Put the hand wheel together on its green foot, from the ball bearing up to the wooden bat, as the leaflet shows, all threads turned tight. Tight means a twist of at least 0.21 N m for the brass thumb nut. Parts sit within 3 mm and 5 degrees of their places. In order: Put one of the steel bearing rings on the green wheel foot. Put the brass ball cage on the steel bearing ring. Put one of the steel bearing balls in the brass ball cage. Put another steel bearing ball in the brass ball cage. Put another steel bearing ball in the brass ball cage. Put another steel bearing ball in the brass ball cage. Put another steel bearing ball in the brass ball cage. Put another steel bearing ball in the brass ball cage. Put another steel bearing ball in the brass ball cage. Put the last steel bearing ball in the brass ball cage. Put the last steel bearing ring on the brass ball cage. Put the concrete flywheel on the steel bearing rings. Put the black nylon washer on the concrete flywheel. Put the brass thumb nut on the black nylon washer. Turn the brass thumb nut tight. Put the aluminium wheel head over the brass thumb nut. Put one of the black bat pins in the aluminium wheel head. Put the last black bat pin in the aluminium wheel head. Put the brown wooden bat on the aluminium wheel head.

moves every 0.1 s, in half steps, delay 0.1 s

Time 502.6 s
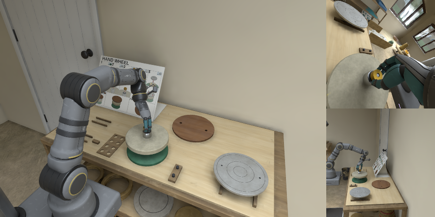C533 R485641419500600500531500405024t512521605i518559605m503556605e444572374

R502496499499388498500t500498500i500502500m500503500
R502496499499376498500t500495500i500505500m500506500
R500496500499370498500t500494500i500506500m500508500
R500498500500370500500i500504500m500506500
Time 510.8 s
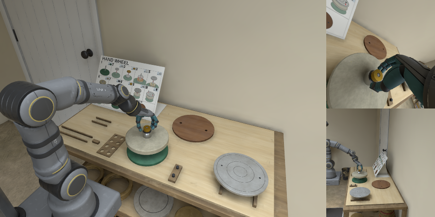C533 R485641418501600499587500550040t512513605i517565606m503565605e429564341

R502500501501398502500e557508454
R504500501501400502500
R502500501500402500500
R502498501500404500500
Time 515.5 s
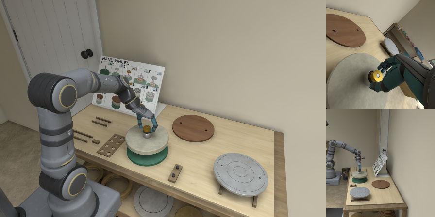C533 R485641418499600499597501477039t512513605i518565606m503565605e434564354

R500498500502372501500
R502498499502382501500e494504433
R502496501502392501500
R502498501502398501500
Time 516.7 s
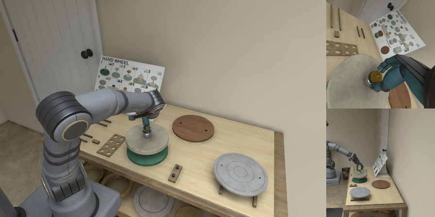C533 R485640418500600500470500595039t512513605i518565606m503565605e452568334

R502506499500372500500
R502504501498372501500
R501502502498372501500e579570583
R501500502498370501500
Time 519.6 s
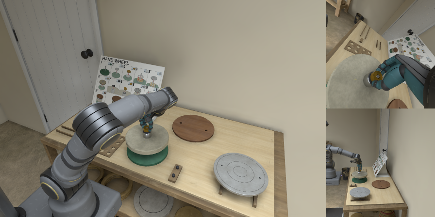C533 R485641419500600500442500581023t510519604i518555606m503555605e463573335

R501502502498628501500e394470482
R501502502500620500500
R501500502499612498500
R501500502499604498500
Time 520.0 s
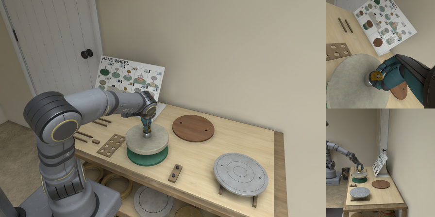C533 R485641419499600499516501599023t510520604i519555606m503555605e443566332

R499502502499602498500
R499502502499602498500
R501500502499610498500t506518495
R501500502498620499500
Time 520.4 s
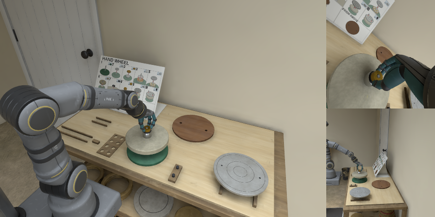C533 R485641419499600500571501571022t510520604i519555606m503556605e431564337

R502500501499628498500
R502500501499632496500
R501500502499632496500
R501500502498634499500
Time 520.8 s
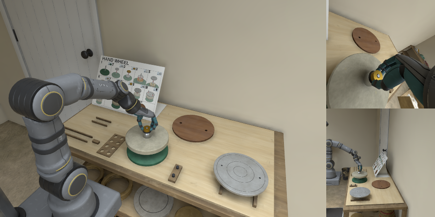C533 R485641419499600500600501504022t512520604i519555606m503555605e432564348

R501500502498634499500
R502500501498632499500
R500500500498624499500
R497500497498610501500
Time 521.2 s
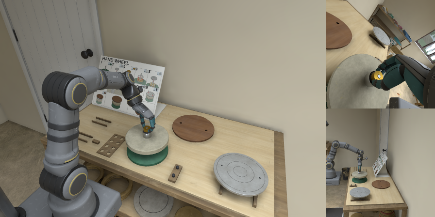C533 R486641419500600500572501431021t512521604i519554606m503557605e440568365

R495500497498578501500t506516496m500492498
R495500497498542501500
R498498499500490500500t510516496
hold
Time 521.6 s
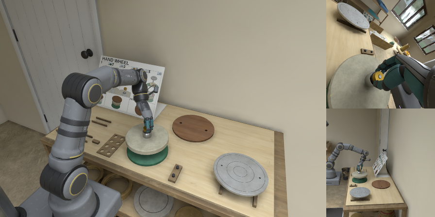C533 R487641419500600500529500404021t507522604i520552605m503559606e445573375

Rt512517496
hold
R498498501500500500500
R500500500
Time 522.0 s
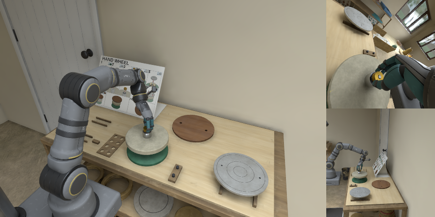C533 R487641419500600500538500408021t509521604i520552605m503558606e444572373

hold
Rt511517495m501491497
hold
Rt510514497i498492498m501493498
Rt504505499i499497499m500497499
Rt499500500i500501500m499500500
Rt499499500m499501500
Rt500499500i500502500m500502500
Rt501498500i500502500m500502500
Rt501495500i500506500m500505500
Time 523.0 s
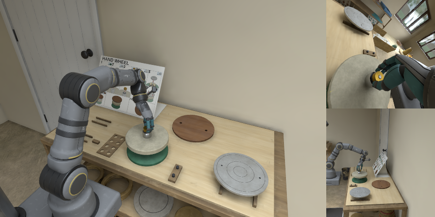C533 R487641419500600501538500407025t509519604i520554606m502560606e444572373

Rt502492500i500514500m500508500
Rt503495500i498515499m501505500
Ri498507499
hold
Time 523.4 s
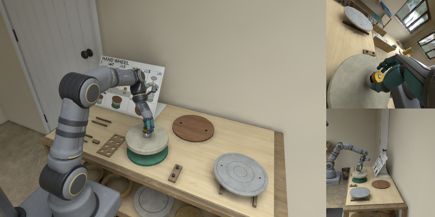C533 R486641419500600500538500407041t511513604i519566606m503567606e444572373

Ri499498500
R502496499
R500484500
R500470500
R500450500m500499499
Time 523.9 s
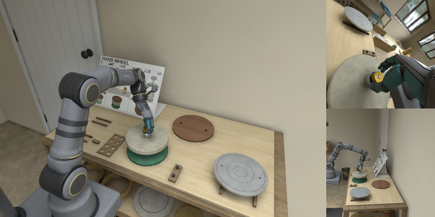C533 R486640419500600500538500407042t512512604i518567605m503567606e444572373

R500438500
R500436500
R500442500
R502462499
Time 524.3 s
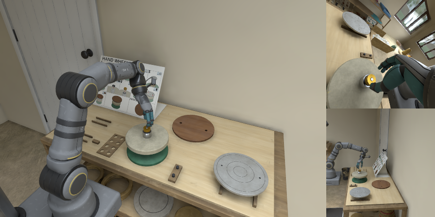C533 R486631419500600501538501407041t512512604i517567605m503566605e443571371

hold
hold
hold
R500500500
hold
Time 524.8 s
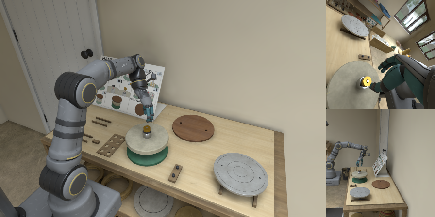C533 R486626419500600500538500407041t512512604i517567605m503566605e443571371

R502500499501500502500
R510506497502502506500
R524516491505508515500
R543530483511516528500
R561540475518524540500
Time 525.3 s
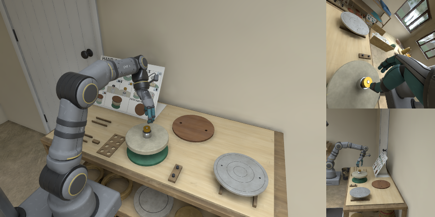C533 R488628418495600502535504406041t512512604i517567605m503566605e444571371

R582548467529530548500
R604552456542534550500
R626552446556538548500
R646546429568542540500
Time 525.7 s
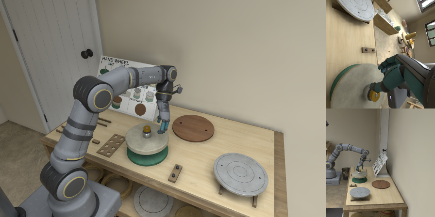C533 R502636413469592524513529405041t512512604i517567605m503566605e453574372

R663536411577546527500
R677528386581548511500e594542432
R681518360582550494500e586544418
R676510334575550479500e573544409
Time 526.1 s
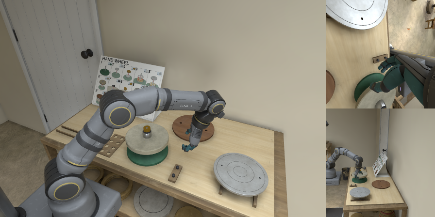C533 R530642398469565569482567428041t512512604i517567605m503566605e470581363

R660502316567550467500e562540400
R637496309556546462500e545538401
R611494314542542460500e531534407
R582492334530536462500e520528421
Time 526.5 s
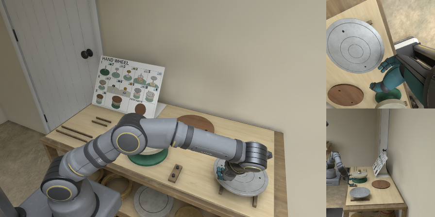C533 R559641367502535594482592466041t512512604i517567605m503566605e482589347

R556494366520528469500e509522439
R533494409512520478500
R517496453
hold
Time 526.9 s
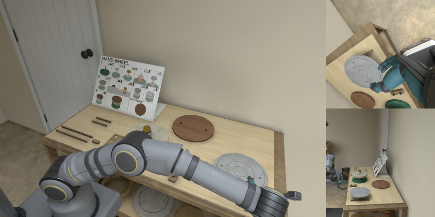C533 R569640345522522595494598479041t512512604i517567605m503566605e485593335

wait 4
R499500502
hold
R499500504
hold
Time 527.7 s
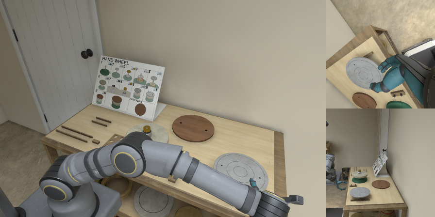C533 R569640344523521595495598480041t512512604i517567605m503566605e485594334

hold
hold
R498516501t501501500i500499500m500499500
R498532501t501505500i500495500m500496500
R498554501
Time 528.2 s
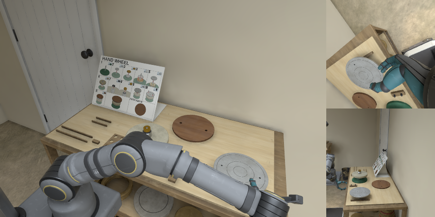C533 R569640344523521595495598479041t512512604i517566605m503566605e485593334

R501566502t500501500i501500500m500500501
R501570502t500505500i500497500m500499500
R499564502t500501500i500498500m500498500
R498548501t500504500i500497500
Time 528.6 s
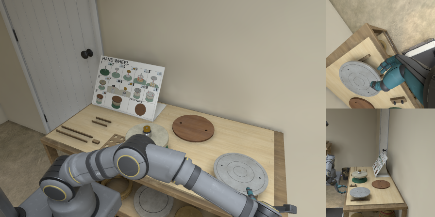C533 R569651344523521595495598480034t513516604i518563605m504563605e486596334

R498534501t500510498i500494499m500496499
R500518500t500499500i500501500m500499500
R501508502502500499500i500502500m500501500
Ri500503501
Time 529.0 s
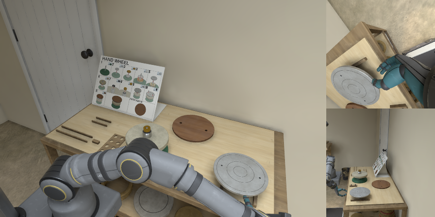C533 R569658344523521595495598480023t513523604i518558605m504560605e487598334

hold
hold
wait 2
R503504516504500499500
R505506532508502498500
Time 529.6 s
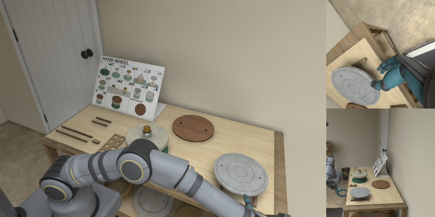C533 R569658344523520595495598481031t513517604i518561606m504562605e488599333

R509510552511502497500
R510510562513502496500
R514508567516500497500
R514506567514500498500
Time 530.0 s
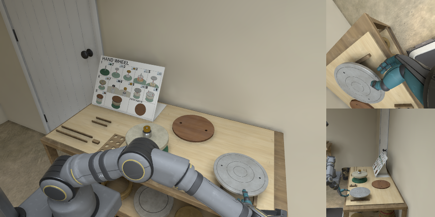C533 R570660351524514596497599486031t513517604i518561606m504562605e488599335

R516504566511500497500
R515502562511500497500
R512502553510500497500
R510502539508500498500
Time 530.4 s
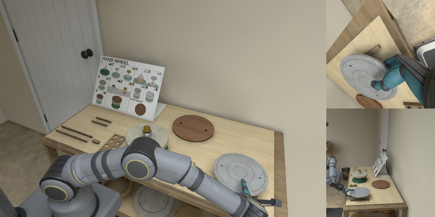C533 R573660363524506597499600494031t513517604i518561606m504562605e489601338

R505500524
hold
hold
hold
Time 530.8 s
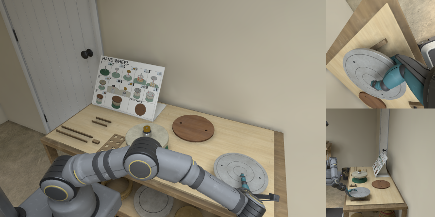C533 R574661368524502597500600498031t513517604i518561606m504562605e490602339

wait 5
R500502500t500505500i500494500m500496500
R500504500
Rt500505500i500494499m500496500
Rt500504500i500493499m500496500
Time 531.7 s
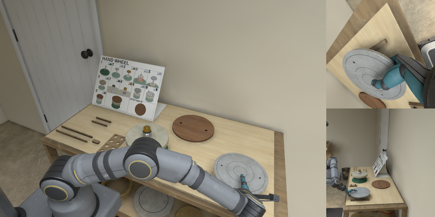C533 R574661367524502597500600498023t513521604i518556606m504558605e490602339

Rt500504500i500495500m500496500
Ri500496500m500496500
Rt500504500i500496500m500495500
Rt500504500i500495500m500495500
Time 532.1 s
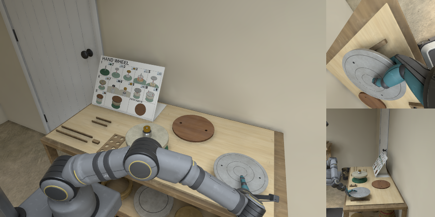C533 R574661367524502597500600498014t513525604i518551605m504554605e490602339

Rt500504500i500501500m500495500
Rt499504500i500501500m500495500
R501498502t499504500m499500500
Rt500505499i500495499m500498499
Rt502517493i499487495m500493496
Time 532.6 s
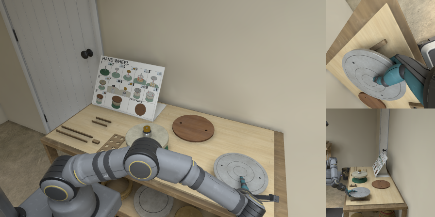C533 R574661367524502597500600498008t513529605i518551606m503550606e490602338

Rt504528485i499479490m501488494
Rt504530483i498478489m501487494
Rt504530483
hold
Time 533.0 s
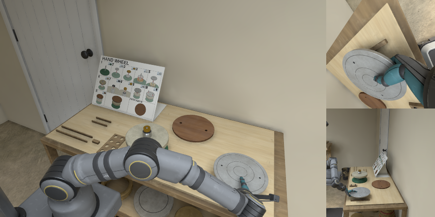C533 R575661368524502597500600498004t513532604i516548605m503549605e490602339

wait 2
R500496500
R500492500
R500488500
R501484502
R499478502
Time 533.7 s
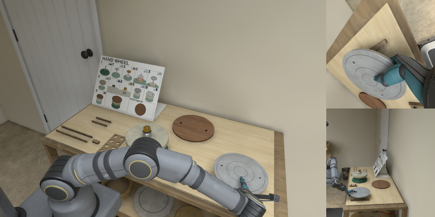C533 R575661367524503597499600497004t513532604i519549605m504549605e490602339

R498472501
R490462503502498499500
R478452509502496499500
R456448521504492499500
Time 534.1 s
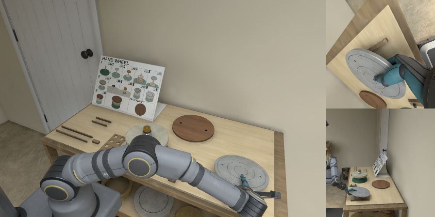C533 R574657368524503597499600497004t513532604i519549605m504549605e489600339

R434450532506488500500
R413452543508484500500
R400450551508482500500
R389446556508480500500t504529484m501486493
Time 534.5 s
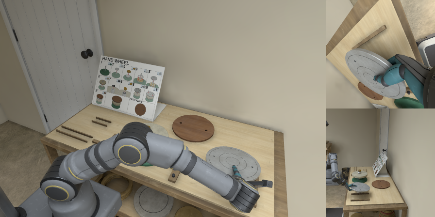C533 R564649372519501598499600499004t513532604i519549605m504549605e483590341

R386444557508478500500
R384444558510476499500
R383444556511476501500
R383444556509476502500
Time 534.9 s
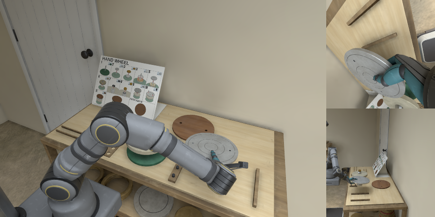C533 R545640382507498600499600502004t514532604i519548605m508549605e470577344

R382444558509476502500
R382448558508478500500
R382454558510478499500
R383460556511478501500
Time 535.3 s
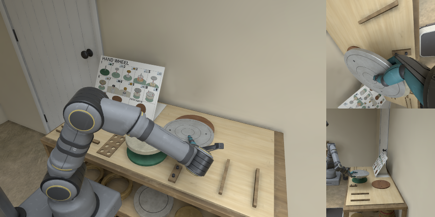C533 R524631392494494600498600506004t514532604i519548605m508549605e456569345

R389468554509478502500
R398476549509480502500
R409482546506482500500
R424486538506486500500
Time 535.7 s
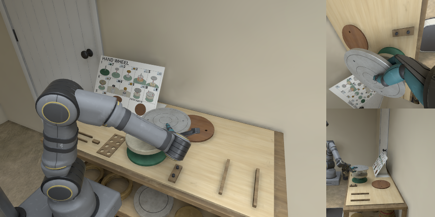C533 R504626402481490598497599510004t514532604i519548605m508549605e443565346

R434490532506488500500t504530483m496485492
R447492526507490502500
R460492520
R477494513504494501500
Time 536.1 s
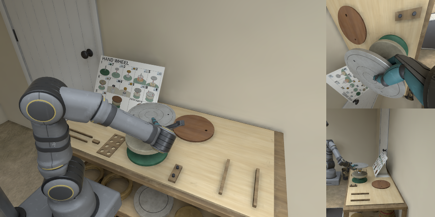C533 R491624408474488596497599512004t515532604i519548605m507549605e435564345

hold
hold
R500496500502500501500
hold
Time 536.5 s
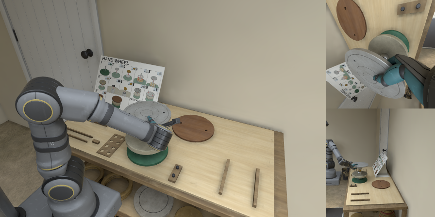C533 R488624409472487595496599513004t515532604i519548605m507549605e434564345

hold
R500496500504500501500
hold
hold
hold
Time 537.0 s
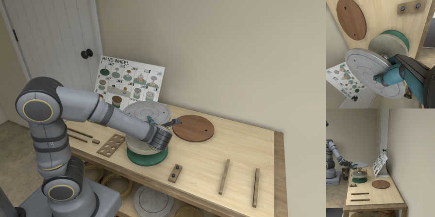C533 R488624409472486595496599513004t515532604i519548605m507549605e434564345

R500506500
R499516498504500499500
R499526498
R498528499
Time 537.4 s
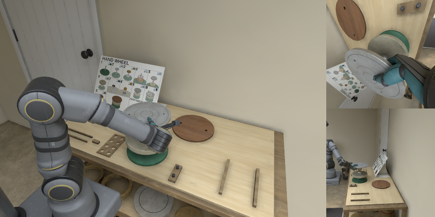C533 R488626409472486595496599514004t515532604i519548605m507549605e435564345

R500528500
R500526500
R500520500
R500516500
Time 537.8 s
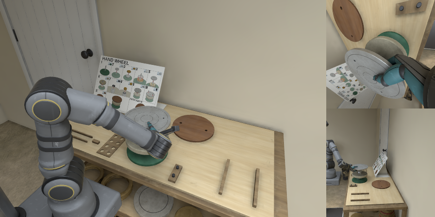C533 R488631409472486595497599514004t515532604i519548605m507549605e438564346

R501514502
R501514502t505529484
R500514500
R500512500
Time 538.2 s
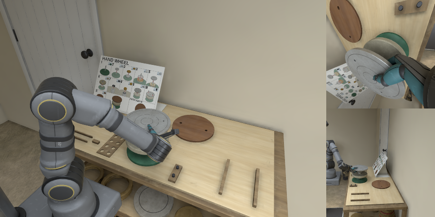C533 R488635409472486595497599514004t515532604i519548605m507549605e441565346

R500514500
R498514501
R498514501
R500512500
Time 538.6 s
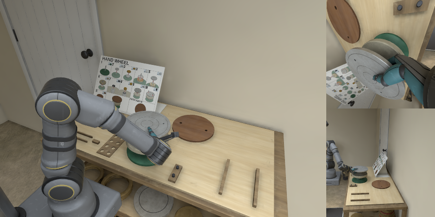C533 R488638409472486595497599514004t515532604i519548605m507549605e443565347

hold
hold
hold
hold
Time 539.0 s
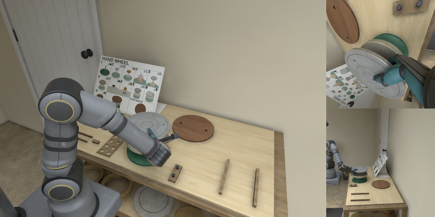C533 R488639409472486595497599514004t515532604i519548605m507548605e444565347

R500500500500500500500t503523489i498485493m498487493
Rt501508497i499495498m499496498
Rt500499500i500501500m500501500
R501500502i500502500m500502500
Rt500499500i500502500m501502500
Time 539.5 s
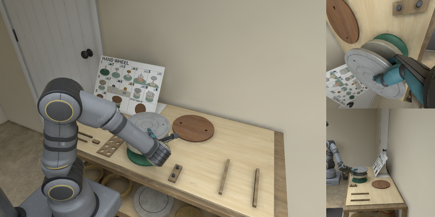C533 R488639409472486595497599514006t515530604i519549605m506549605e444565347

Rt500499500i500502500m501502500
Rt500494500i500506500m500505500
Rt499488500i500512500m498509500
Rt498488499i499512500
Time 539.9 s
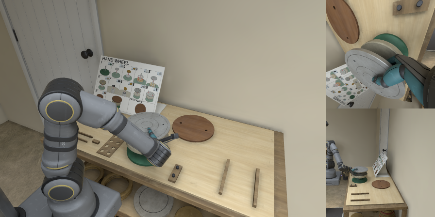C533 R488639409472486595497599514015t515526604i519553605m507554605e444565347

Ri499511500m498504500
Rt499499500i498508500m498501500
hold
R501500502i499504501
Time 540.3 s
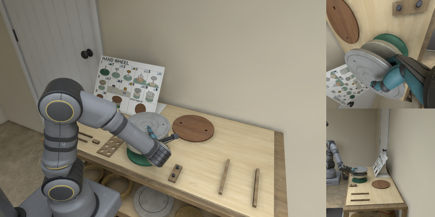C533 R488639408472486595497599514032t513517604i518563604m504559605e444565347

R500498500496500499500i499503501
R501498498489500499500i500502501
R503496495485500498500i500501501
R504496486482500497500i501497500
